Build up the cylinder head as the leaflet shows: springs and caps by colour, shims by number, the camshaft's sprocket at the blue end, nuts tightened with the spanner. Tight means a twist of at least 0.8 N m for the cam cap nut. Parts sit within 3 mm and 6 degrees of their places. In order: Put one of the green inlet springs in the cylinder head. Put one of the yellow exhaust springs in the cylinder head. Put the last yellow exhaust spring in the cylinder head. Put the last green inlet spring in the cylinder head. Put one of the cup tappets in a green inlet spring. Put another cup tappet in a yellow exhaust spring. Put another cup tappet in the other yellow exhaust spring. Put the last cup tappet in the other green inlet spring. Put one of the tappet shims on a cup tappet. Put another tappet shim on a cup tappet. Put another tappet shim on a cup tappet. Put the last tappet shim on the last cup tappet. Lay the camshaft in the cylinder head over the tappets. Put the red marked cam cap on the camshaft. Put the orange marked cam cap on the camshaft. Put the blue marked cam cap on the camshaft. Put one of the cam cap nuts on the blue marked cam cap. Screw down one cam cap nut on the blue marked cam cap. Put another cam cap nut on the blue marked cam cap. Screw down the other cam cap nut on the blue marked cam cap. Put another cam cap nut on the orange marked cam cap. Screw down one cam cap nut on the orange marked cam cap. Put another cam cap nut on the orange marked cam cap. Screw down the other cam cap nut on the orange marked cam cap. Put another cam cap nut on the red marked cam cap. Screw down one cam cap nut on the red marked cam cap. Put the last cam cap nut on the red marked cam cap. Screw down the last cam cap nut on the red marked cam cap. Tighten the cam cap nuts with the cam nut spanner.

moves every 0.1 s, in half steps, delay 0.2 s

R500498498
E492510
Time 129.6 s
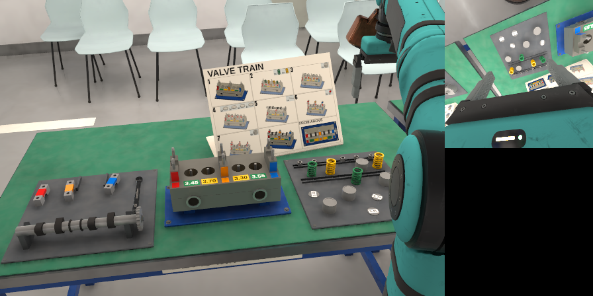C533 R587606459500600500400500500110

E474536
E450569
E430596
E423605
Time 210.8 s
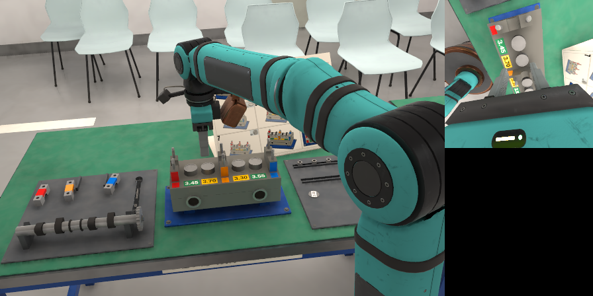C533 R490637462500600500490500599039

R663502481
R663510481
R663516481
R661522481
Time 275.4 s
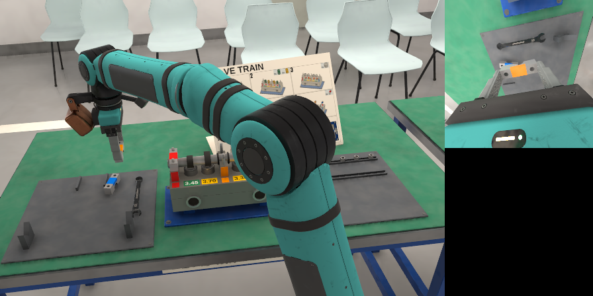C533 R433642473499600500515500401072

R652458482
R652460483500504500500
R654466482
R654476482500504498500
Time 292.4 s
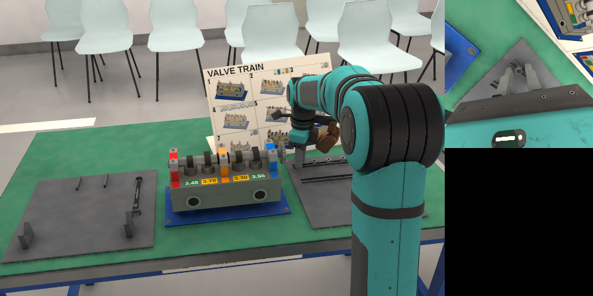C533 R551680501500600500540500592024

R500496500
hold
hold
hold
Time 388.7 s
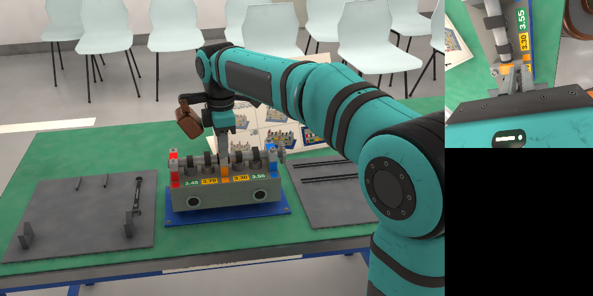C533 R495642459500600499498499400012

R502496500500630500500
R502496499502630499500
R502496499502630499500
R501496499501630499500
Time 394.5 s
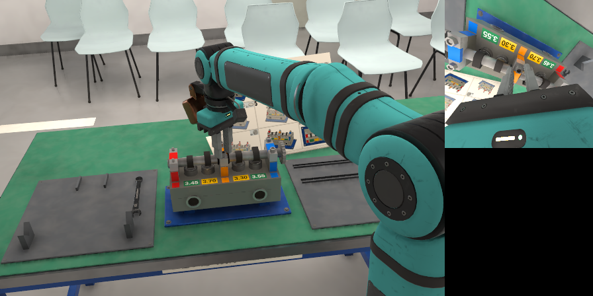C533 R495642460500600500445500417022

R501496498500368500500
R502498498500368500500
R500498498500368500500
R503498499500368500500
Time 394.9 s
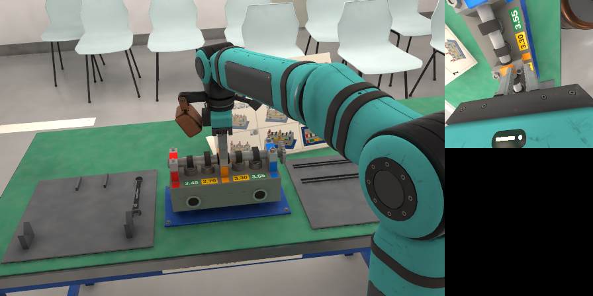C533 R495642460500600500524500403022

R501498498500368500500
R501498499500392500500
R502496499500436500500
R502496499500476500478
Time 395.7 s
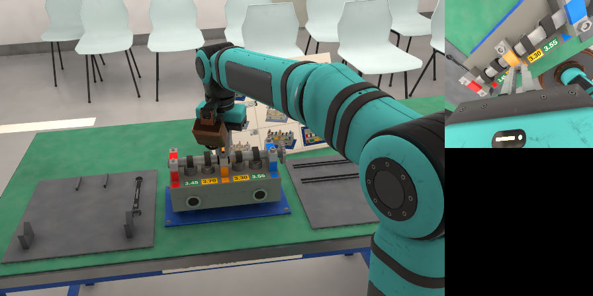C533 R495642460500600500595500468013

hold
R501498497500544500500
R501498497500590500500
R501498497500622500500
R501498497500628500500
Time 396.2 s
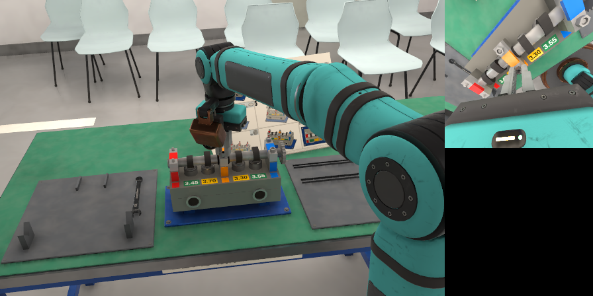C533 R495642460500600500585500447012

R500498497500630500500
R501498498499630502500
R501498498501630503500
R500498498502628500500
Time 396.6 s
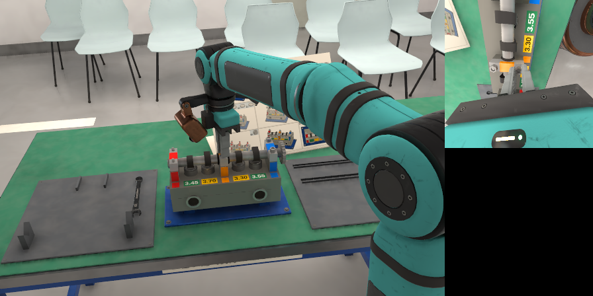C533 R495642459501600499520499402012

R500498500502630500500
R500498500500630500500
R500498500501630502500
R500498500503628500500
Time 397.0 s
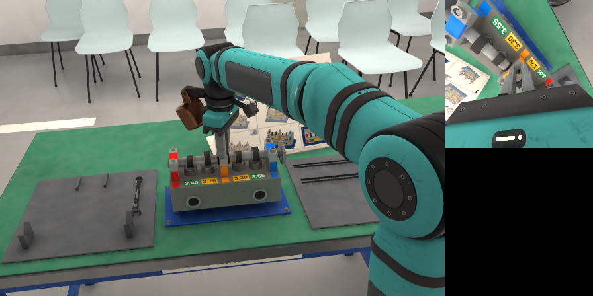C533 R495642459500600499442499418012

R500498500503628500500
R502498501501630498500
R502498501500630500500
R502498502502630500500
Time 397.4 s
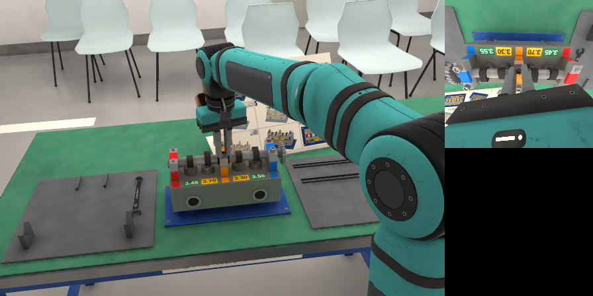C533 R495642459500600499401500485012

R502498502502630500500
R502498501501630498500
R503498501501630497500
R503498500502630499500
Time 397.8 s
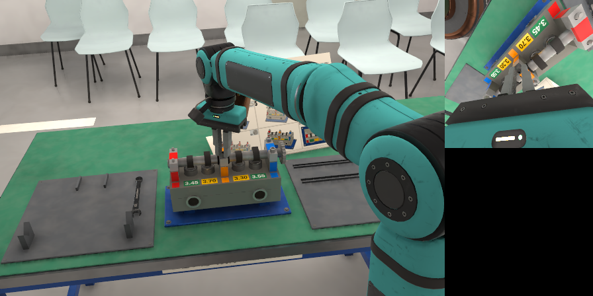C533 R495642459499600500421500562012

R504498501501630498500
R504498500500628500500
R504498499500628500500
R504498500500630500500
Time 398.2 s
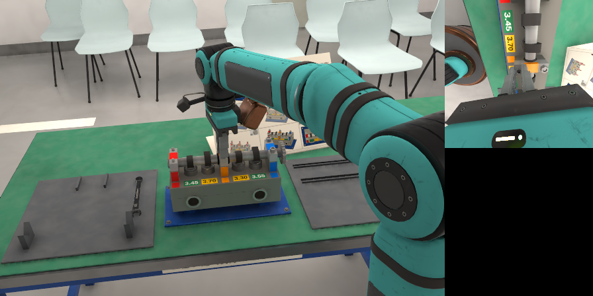C533 R495642459500600500491500600012

R504498500500630498500
R504498499499630498500
R503498498500600500500
R504498499500558500500
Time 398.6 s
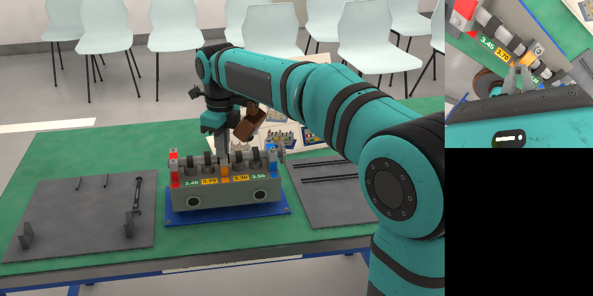C533 R495642460500600500566500575012

R504498498
hold
hold
R504498498500498500510
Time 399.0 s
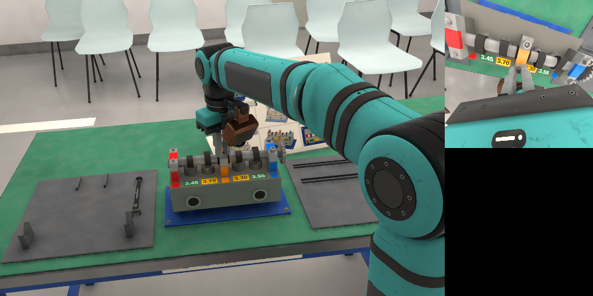C533 R495642460500600500583500556012

hold
hold
hold
R501498498500490500500
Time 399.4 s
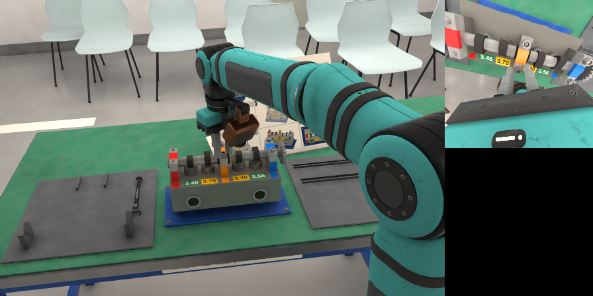C533 R495642460500600500583500557022

R501498498500450500500
R501498498500406500500
R501496498500378500500
R502496499500368500500
R501498497500368500500
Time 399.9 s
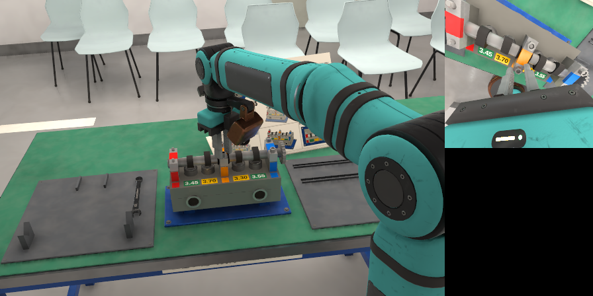C533 R495642460500600500557500582022

R501498498500366500500
R502498498502368500500
R502498498502368500500
R501498498502368501500
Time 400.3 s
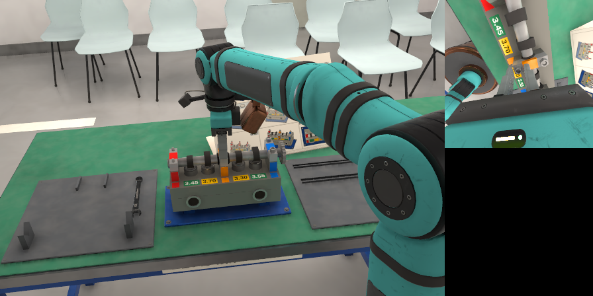C533 R495642460500600500478501597022

R501496498500368500500
R501496499500368500500
R503496498500368500500
R503498497501366502500
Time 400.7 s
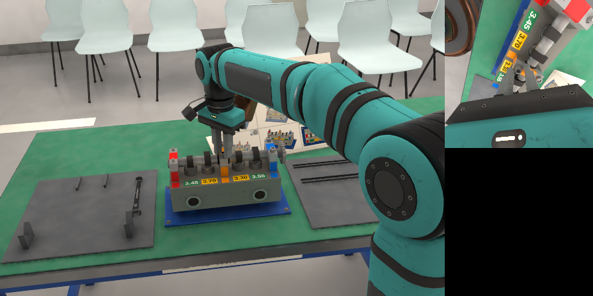C533 R495642460500600500413500550022

R502498498500366502500
R502498498500368500500
R502498498500368500500
R501498498500368500500
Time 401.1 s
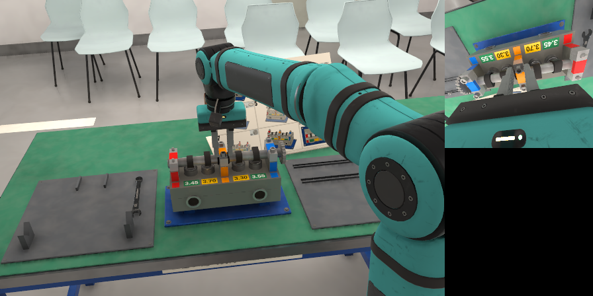C533 R495642460500600500405500469022

R501496498500368500500
R501496499500368500500
R502496499500368500500
R501498497498366501500
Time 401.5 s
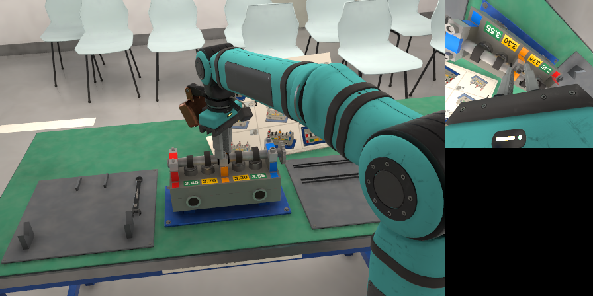C533 R495642460500600500459500409022

R502498498500366500500
R502498498500368500500
R503498499500368500500
R501498498500374500500
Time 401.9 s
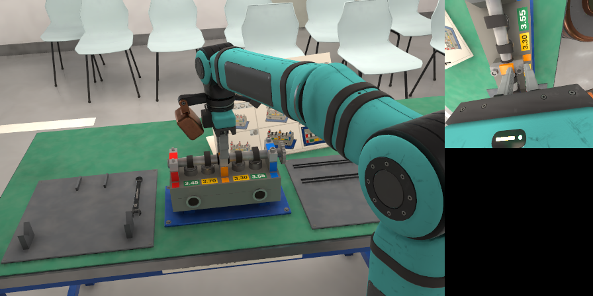C533 R495642460500600500540500408022

R501498498500410500500
R502496499500454500478
hold
hold
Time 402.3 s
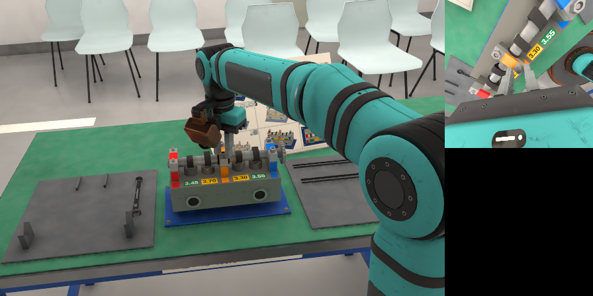C533 R495642460500600500589500454020

R501498497500500500500
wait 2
R501498497500546500500
R501498497500592500500
R502498499500626500500
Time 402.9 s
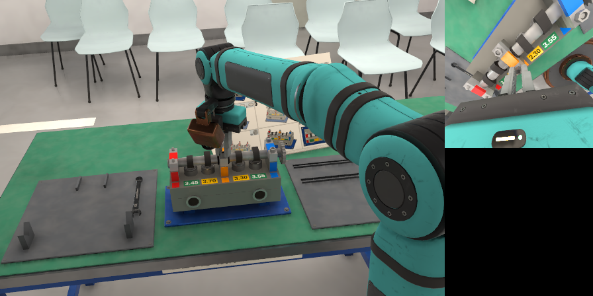C533 R495642460500600500590500456012

R502498499500632500500
R501498498500632500500
R501498498500632500500
R501498498502632501500
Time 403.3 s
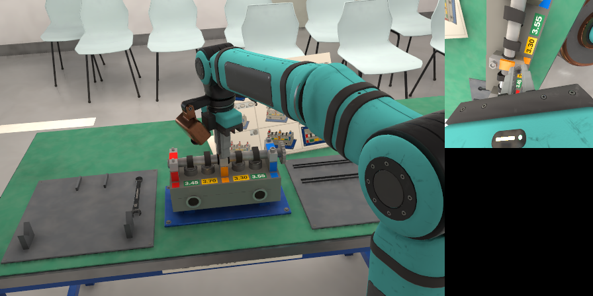C533 R495642459501600500536499407012

R500498500502632500500
R500498500502632502500
R500498500503634501500
R500498500503634501500
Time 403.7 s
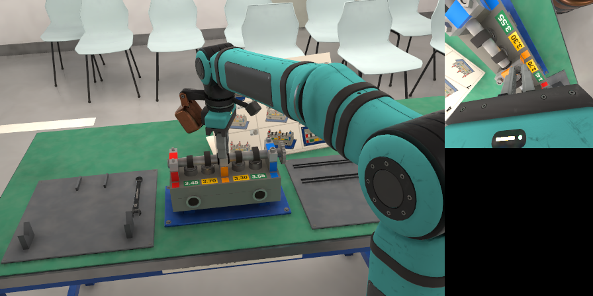C533 R495642459500600499455499411012

R500498500500632500500
R502498501500632500500
R502498501502632501500
R502498500502632498500
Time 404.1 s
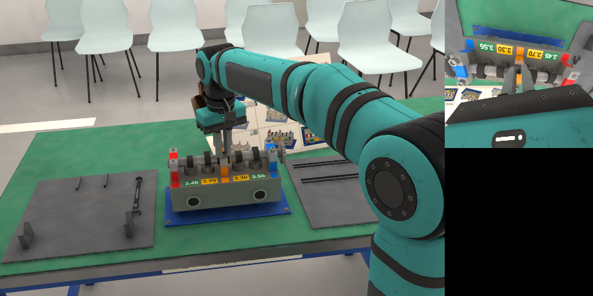C533 R495642459500600499404499473012

R502498500502632498500
R502498501501632498500
R503498501502634499500
R503498500500634500500
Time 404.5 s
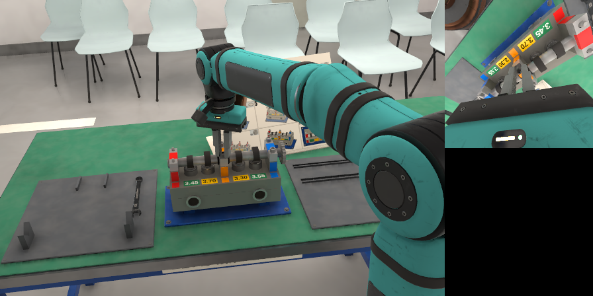C533 R495642459500600500415500553012

R503498500500632500500
R503498499500632500500
R504498499501632498500
R504498500500632498500
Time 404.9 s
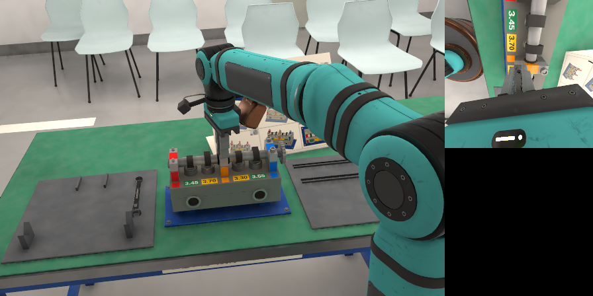C533 R495642459500600500482500598012

R504498499500632500500
R504498499500630500500
R503498498500596500500
R504498499500550500500
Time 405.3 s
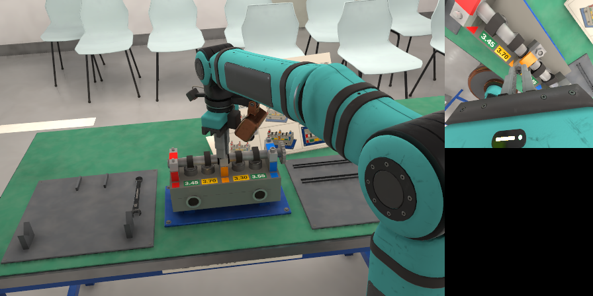C533 R495642460500600500560500580012

R504496498500516500500
hold
hold
R504496498500498500510
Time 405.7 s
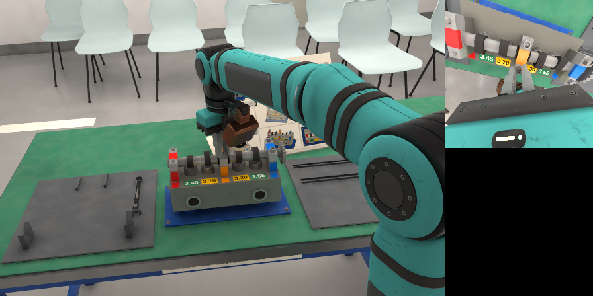C533 R495642460500600500583500556012

hold
hold
R501498498
R501498498500496500500
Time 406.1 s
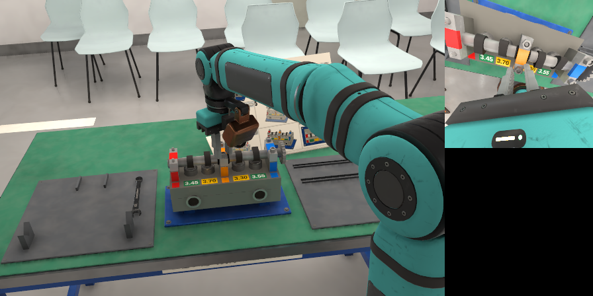C533 R495642460500600500583500556022

R501498498500462500500
R501498498500418500500
R501498498500382500500
R501498499500370500500
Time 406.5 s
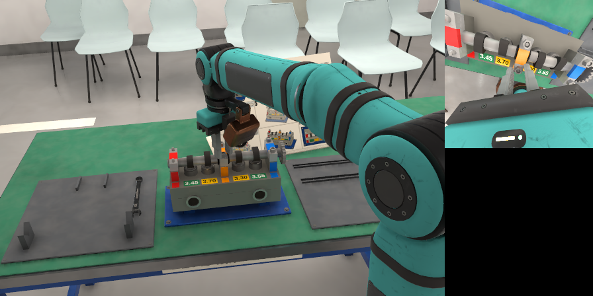C533 R495642460500600500575500566022

R502496499500366500500
R501496497502366499500
R502498498502366500500
R500498496502366500500
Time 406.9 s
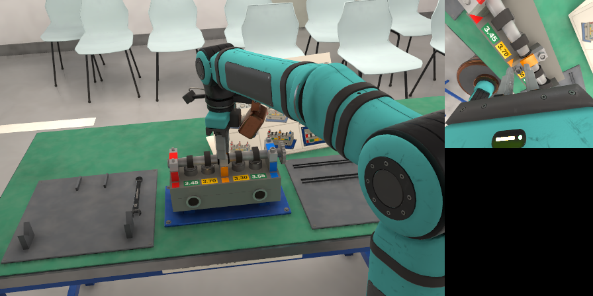C533 R495642460500600500504500600022

R501498498500366500500
R501496498500370500500
R503498500500404500500
R503498498501450502478
